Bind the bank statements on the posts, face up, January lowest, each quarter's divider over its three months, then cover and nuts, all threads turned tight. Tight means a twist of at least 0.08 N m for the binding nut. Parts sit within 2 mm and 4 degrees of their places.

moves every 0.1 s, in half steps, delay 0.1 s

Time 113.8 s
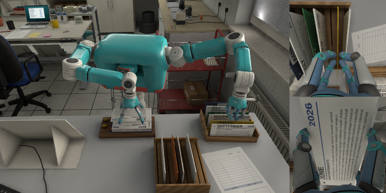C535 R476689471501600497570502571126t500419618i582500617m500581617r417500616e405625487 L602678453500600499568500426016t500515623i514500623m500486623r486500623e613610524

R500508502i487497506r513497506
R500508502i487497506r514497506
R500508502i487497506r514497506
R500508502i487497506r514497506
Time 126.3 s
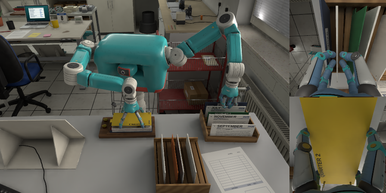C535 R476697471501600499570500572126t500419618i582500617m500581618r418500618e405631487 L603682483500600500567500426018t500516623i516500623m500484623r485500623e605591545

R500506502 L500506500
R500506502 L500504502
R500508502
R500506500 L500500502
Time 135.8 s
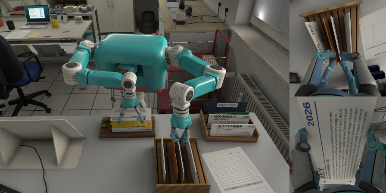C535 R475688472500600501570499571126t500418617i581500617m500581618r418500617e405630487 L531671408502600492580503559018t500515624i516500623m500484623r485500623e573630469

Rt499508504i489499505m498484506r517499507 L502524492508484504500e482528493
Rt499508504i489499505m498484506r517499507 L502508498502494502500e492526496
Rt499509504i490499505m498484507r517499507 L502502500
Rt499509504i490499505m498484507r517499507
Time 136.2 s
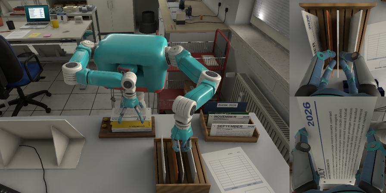C535 R475688472501600501570499571126t500417617i581500617m500580618r417500617e405630487 L531678406500600500571500570018t500515624i516500623m500484623r485500623e569636467

Rt499509504i490499505m498484507r517499507
Rt499508504i489499505m498483507r517499507
Rt499508504i489499505m498483507r517499507
Rt499508504i489499505m498483506r517499507
Rt499508504i489499505m498483507r517499507
R502500500500502496500t499508504i489499505m498483507r517499507
R502502498500502494500t499508504i489499505m498483506r517499507
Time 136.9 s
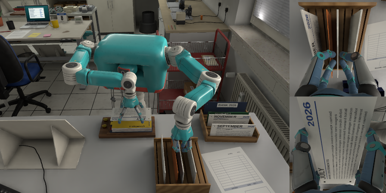C535 R475688472500600501570499571126t500418617i582500618m500581618r418500617e405630487 L532678406500600500571500571018t500515624i516500623m500484623r485500623e569636467

Rt499508504i489499504m498483506r517499507
R500500502t499508504i489499504m498483506r517499507
R500502504t499508504i490499504m498484506r517499507
R500506502t499508504i490499505m498484507r517499507
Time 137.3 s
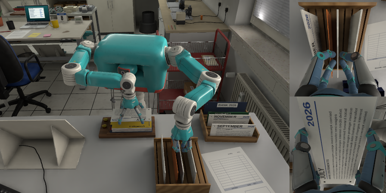C535 R476689471503600501571497571126t500417617i581500617m500580618r418500617e404631487 L532678406500600500571500571018t500515624i516500623m500484623r485500623e569636467

R500508502t499508504i490499505m498484507r517499507 L500498502
R500508502t499509504i490499505m498483507r517499507
R500508502t499509504i490499505m498483507r517499507
R502506502t499509504i490499505m498483507r517499507 L500498502
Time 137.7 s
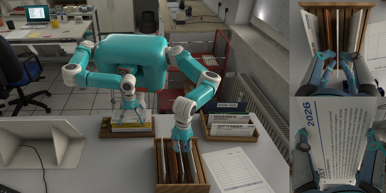C535 R476691471503600501571497571126t500417617i581500617m500581618r418500617e404633487 L532679406500600500571500571018t500515624i516500623m500484623r485500623e569636467

R502506502t499508504i490499505m498483507r517499507 L500502502
R500506502t499508504i489499505m498483507r517499507 L500508502
R500504500t499508504i489499505m498483507r517499507 L500508502
R500504500t499508504i489499505m498483507r517499507 L500508502
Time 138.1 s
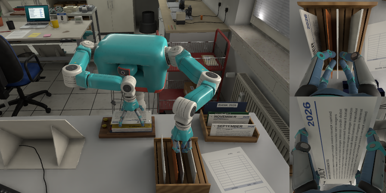C535 R476693472503600501570497571126t500418617i582500618m500581618r418500617e404634487 L532679406500600500571500571018t500515624i516500623m500484623r485500623e569637467

R500504502t499508504i490499505m498483507r517499507 L500508502
R500504502t499508504i490499505m498483507r517499507 L500508502
R500504502t499508504i490499504m498483506r517499507 L500508502
R500506502t499508504i489499504m498483506r517499507 L500508502
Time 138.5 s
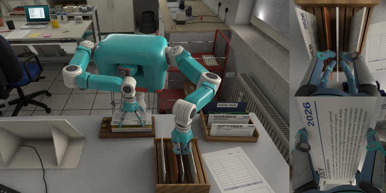C535 R476695471503600501570497571126t500418617i582500618m500581618r418500617e404635487 L532682406500600500571500571018t500515624i516500623m500484623r485500623e569638467

R500508502t499508504i490499504m498483506r517499507 L500508502
R500508502t499508504i490499505m498483507r517499507 L500506502
R500506502t499508504i490499505m498483507r517499507 L500504500
R500506502500500500500t499509504i490499505m498483507r517499507
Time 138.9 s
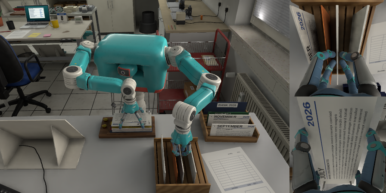C535 R476697472503600501570497571126t500417617i581500617m500580618r418500617e404636487 L532685406500600500571500571018t500515624i516500623m500484623r485500623e569639468

R500506502t499509504i490499505m498483507r517499507 L500498502
R500506502t499508504i490499505m498483507r517499507
Rt499508504i490499505m498483507r517499507
Rt499508504i489499505m498483507r517499507
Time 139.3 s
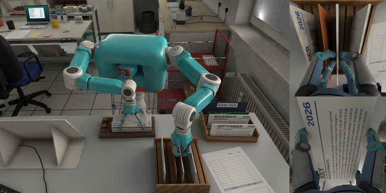C535 R476699472503600501570497571126t500418617i582500618m500581618r418500617e404637487 L532685406500600500571500571018t500515624i516500623m500484623r485500623e569639468

Rt499508504i490499504m498483506r517499507
Rt499508504i490499504m498483506r517499507
R500496500t499505502i495500502m499491504r509500504 Lt500494499i495500500m500504500r505500500
R500494500t500501500i500500501m500499500r501500500
R500492502t500499499i502500499m500501499r499500499 Lt500494500i495500500m500505500r505500500
R500490502t500497499i502500499m500502499r498500499 Lt500496500i494500500m500505500r505500500
R500486502t500496497i503500497m500503498r497500498 Lt500501500i496500500m500505500r505500500
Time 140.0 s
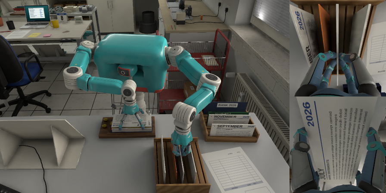C535 R476699472503600501570497571126t500416616i583500617m500582617r416500616e404637487 L532685406500600500571500571009t500510623i512500624m500488623r489500623e569639468

R500478502t500493495i508500495m500509494r493500496 Li499500500m500500499r505500500
R500464502t500491493i511500492m500513491r490500493 L500496502t500495498i493500496m500506497r505500497
R500442502i509500494m500510493 L500490502t500490495i488500493m500511494r510500493
R502422502498498498500r496500497 L500476502t500488494i483500490m500516491r515500490
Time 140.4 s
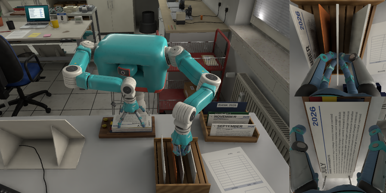C535 R476694472503600501570497571126t500409611i591500612m500590612r409500612e404634487 L532685406500600500571500571008t500510623i511500624m500489623r491500624e569639468

R504408500494492496500m500501499 L500452502
R504400498492488494500 L500426502
R506398500490484490500 L500404502
R508404498486482489500 L500392504
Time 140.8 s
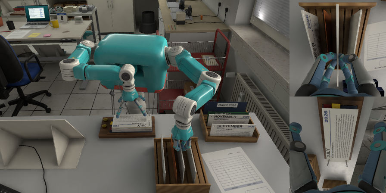C535 R476675471506600497567498574126t500405608i596500608m500594609r405500609e403624487 L532676406500600500571500571004t500508623i509500623m500491623r492500623e569635467

R508420498486482489500 L498394504500502500500e484434499
R508442496486480489500 L498408506500508500500e486430505
R508464496484480489500 L498428512500518502500e496444508
R508480496484480489500 L497454518502532506500e504462508
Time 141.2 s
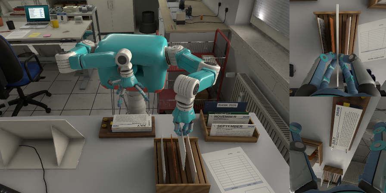C535 R478658470516598488555502583126t500405608i596500608m500594609r405500609e400615489 L531654406500600500573500569004t500508623i509500623m500491623r492500623e565621467

R508488496484480489500 L493478522500548508500e519472513
R508492496486480489500 L491492528498558510500e531486517
R508492496486480489500 L491496532498562510500
R508492496484480489500 L491498532498562510500
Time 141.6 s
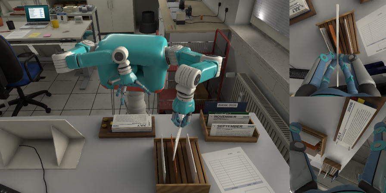C535 R480655468525595480544508589126t500405608i596500608m500594609r405500609e396616489 L530648410496600501589503546004t500508623i509500623m500491623r492500623e569614470

R508492496483482487500 L491498530496564510500
R508492494485482487500 L491498530496564510500i485500491r513500492
R508492496486480489500 L491496530494562512500
R506492496484480489500 L491496532494562512500
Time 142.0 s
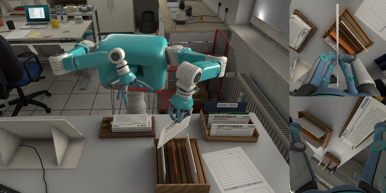C535 R482654467537589473532515594126t500405608i596500608m500594609r405500609e391619489 L528649417489599503599511500004t500508623i509500623m500491623r492500623e575616472

R506492496484480489500 L491496532492564512500
R508492496484480489500 L489496532490564512500
R508492494486480489500 L491498530490562512500
R508492494485480487500 L491498530488562512500
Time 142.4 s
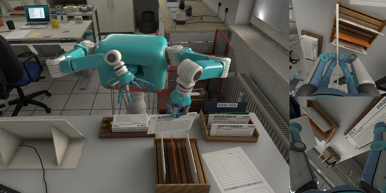C535 R484652465550581469517526595126t500405608i596500608m500594609r405500609e387622489 L525648424480598505583520448004t500508623i509500623m500491623r492500623e580618474

R508490494483480487500 L489496532487562515500
R508492496484480489500 L491498532487560515500
R508492496484480489500 L493498530486560513500t500489494i486499492m499514491r512499493
R508492496486480489500 L491496530484562513500i486499492m499515491r512499493
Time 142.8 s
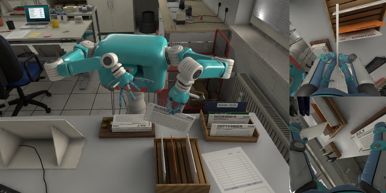C535 R486651463562572468505537593126t500405608i596500608m500594609r405500609e383627490 L523648431473596507548520415004t500508623i509500623m500491623r492500623e585621477

R508492494486480489500 L489496532483562515500i486499492m499514492r512499493
R508492494483480487500 L491498532483560515500i486499492m499514492r512499493
R508492496483480487500 L491498530481560515500i486499492m499514492r512499493
R508492496486480489500 L491496530481560517500i486499491m499514491r512499493
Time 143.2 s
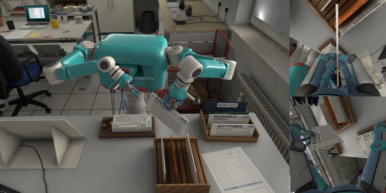C535 R488650462571564470496546589126t500405608i596500608m500594609r405500609e380632490 L521648437467594509508512401004t500508623i509500623m500491622r492500623e588624479

R508492494486482489500 L491496532479558517500i486499491m499514491r512499493
R512496494486484489500e496516502 L491498532477558515500i486499492m499514492r512499494
R518502493490486492500e508514498 L489498532477558515500i486499492m498514491r512499493
R532510493494490494500e526516493 L491498530477556517500i486499492m498514491r512499493
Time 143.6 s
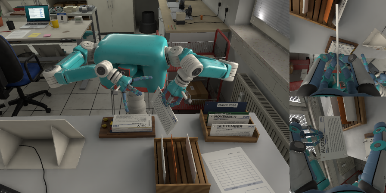C535 R490648460581552474488558580126t500405608i596500608m500594609r405500609e379637491 L519648444460591511458492409004t500508623i509500623m500491622r492500623e592627481

R552524488496494496500 L493498528477554517500i486499492m498514492r512499493
R561532486 L493496526477548515500i486499492m498514492r512499493
R565536485 L495498522480538511500i486499492m498514492r512499493
R556530488 L497498516488526506500i486499492m498514492r512499493
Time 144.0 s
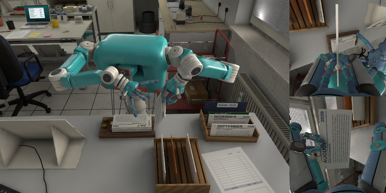C535 R500653457584549477485561578126t500405608i596500608m500594609r405500609e387641489 L517648451453588512429471436004t500508623i509500623m500491622r492500623e594631484

R538518492 L498496510494514504500t499489493i486499492m498514492r512499493
R520510497 L498496506498506502500i486499492m498514491r512499493
R508502500 Li486499492m498514491r512499493
Li486499492m498514491r512499493
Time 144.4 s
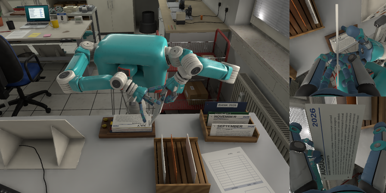C535 R509658455584549477485561578126t500405608i596500608m500594609r405500609e396643488 L517648453452587513422465448004t500508623i509500623m500491622r492500623e595632484

Li486499492m498514491r512499493
Li486499493m498514492r512499494
R508500502500498498500t500507506i492500505m500492505r508500505 Li486499493m498514492r512499494
R524510499500498492500t500512509i488500508m500488508r512500508 Li486499492m498514492r512499493
R528512499502498490500t500512509i488500508m500488508r512500508 Li486499492m498515492r512499493
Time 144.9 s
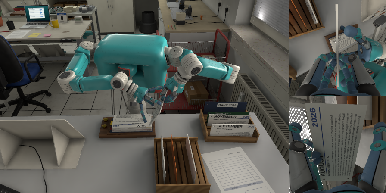C535 R510659454584549477485562577126t500407609i594500609m500593610r406500610e397644488 L516648453452587514422465448004t500508622i509500623m500491622r492500623e595632484

R516506501t500513508i489500507m500488508r511500507 Li486498492m498515492r512498493
R504500502500500498500t500499499i488500508m500489507r499500499 Li486498492m498515491r512498493
Rt500501500i497500501m500497501r504500502 Li486498492m498515491r512498493
Rt500505503i493500503m500493503r511500505 Lt499488493i486498492m498515491r512498493
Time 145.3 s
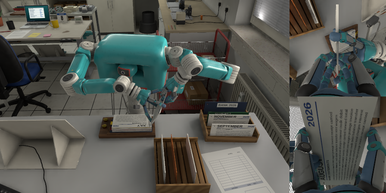C535 R513660454587545478488562578126t500416617i584500617m500582618r414500615e399647488 L517649453452587514422465448004t500508622i509500623m500491623r492500623e595632484

R502498502t500512506i490500504m500490504r519500509 Lt499488493i486498492m498515491r512498493
Rt500512506i488500505m500488505 Lt499488493i486498492m498515491r512498493
Rt500510505m500487505 Lt499488493i486498492m498515491r512498493
Ri488500505 Lt499488493i486498492m498515491r512498493
Lt499488493i486498492m498515491r512498493
Rm499488505 Lt499488493i486498492m498515491r512498493
Lt500493496i492499496m499508495r507499496
L500492502t500499500i499500500m500501500r501500500
L502490502t500501500i501500500m500499500r499500500
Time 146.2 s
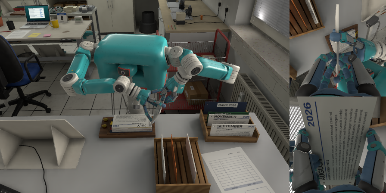C535 R513660454587544478488562578126t500418617i582500617m500580618r417500616e399647488 L517649453452587514422465448004t500508623i510500623m500490623r492500623e595632484

L502488500t500503500i502500500m500498500r497500500
L506484500t500504499i503500499m500497499r496500499
L510480500t500505500i504500499m500496499r495500500
R500498504502502502500 L522476499500494500500t500504500m500496499r495500500
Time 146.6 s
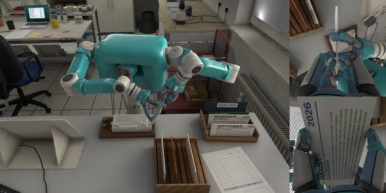C535 R513661454587544478488562578126t500418617i581500617m500580618r417500616e399647488 L517647452452587514422465448011t500511623i514500624m500486623r489500623e595631484

R494496506504506506500 L536480501504484500500i502500499m500498500
R484494511510514510500 L554486500508470500500
R473494515519524515500 L572492499512456498500t500501500m500501501
R463492520525534521500 L588496500516446495500
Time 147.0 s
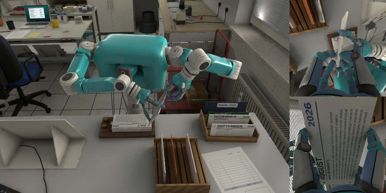C535 R512661455585548477489559580126t500418617i582500617m500580618r417500616e399645488 L523643452451586511427466440018t500515623i516500623m500484623r485500623e600628489

R455492522531542527500 L596498502518440493500m500501500
R453494524533544529500i489499505m499488505r516499507 L600498502518438491500
R451494524535544529500i489499505m499488505r516499507 L600496500518438489500i499500500
R451494526535544531500t499509504i489499505m499488505r516499507 L598502498517438485500
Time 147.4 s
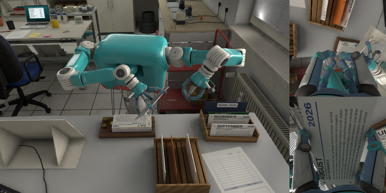C535 R502661459565569467507537592126t500418617i582500617m500580618r417500616e398637487 L546643450453588499463480409018t500516623i516500623m500485623r484500623e610621507

R453498526535544531500t499509504i489499505m499488505r516499507 L600514498517438483500
R453510524535544529500t499509504i489499505m499488505r516499507 L600532498517440481500
R453526524535546531500i489499505m499488505r516499507 L600556498519440479500
R453542522535544531500i489499505m499488505r516499507 L598576496519440477500
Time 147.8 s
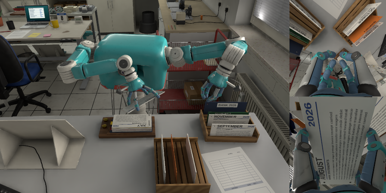C535 R491662465537589472533516593126t500418617i582500617m500581618r417500616e401628487 L568647449466594492507494400018t500516623i515500623m500485623r484500623e612612519

R453558522535544529500i489499505m499488505r516499507 L598590496517440475500
R455570520533542527500i489499505m499488505r516499507 L594592496515444473500
R463572516527534523500i489499505m499488505r516499507 L584584497515452475500
R473564513521524517500t499508504i489499505m499488505r516499507 L568568497513460479500
